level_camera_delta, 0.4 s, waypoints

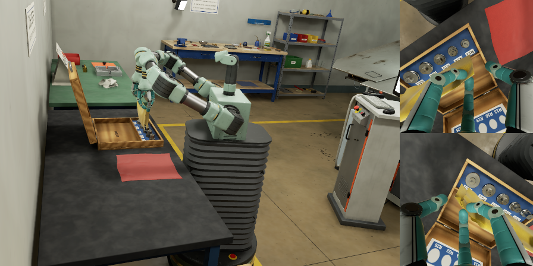R -293 568 1947, -8 99 12, 34 14 -93, 26, tips 0 -48 146, 9 3 144, -5 -4 140. L -220 567 1751, 1 99 -14, 35 -14 -93, 27, tips 0 48 147, 9 -1 144, -6 3 141. Base. Camera 761, 4 36 93, 99 -10 0

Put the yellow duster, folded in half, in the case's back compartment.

R401605456496500513485t500500500i487495492m508502497 L400606459495500512485t500500500i488503493m509500496 B500500500
